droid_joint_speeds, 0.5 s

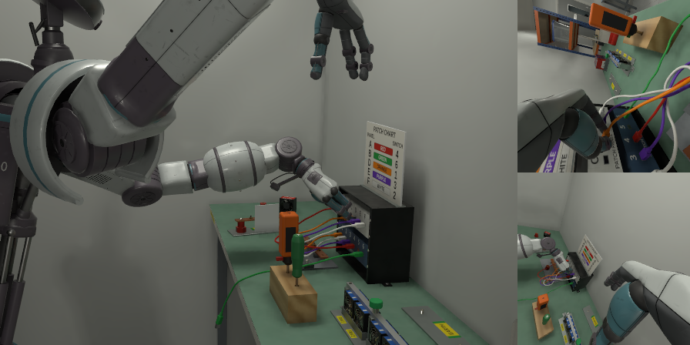R joints 20 122 22 123 108 -66 43, 500 -333 1457, 0 0 -100, 100 0 0, 119, tips 21 -14 152, 30 130 154, 6 130 155. L joints 73 13 -50 64 95 -61 -108, 859 -132 1044, 55 -45 -70, 55 83 -11, 0, tips 22 -44 153, 25 -72 155, 9 -56 78. Torso joints 542. Base. Camera -442 -1000 1470, 72 67 -19, 69 -73 2

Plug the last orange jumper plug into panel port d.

[0.00, 0.00, 0.00, 0.00, 0.00, 0.00, 0.00, 0.00, 0.000, 0.000, 0.000, 0.000, 0.000, 0.000, 0.000, 0.000, 0.000, 0.01, -0.02, 0.00, -0.04, 0.00, 0.00, -0.02, 1.00, 0.000, 0.000, 0.000, 0.000, 0.000, 0.000, 0.000, 0.000, 0.000, 0.000, 0.000, 0.000, 0.000]
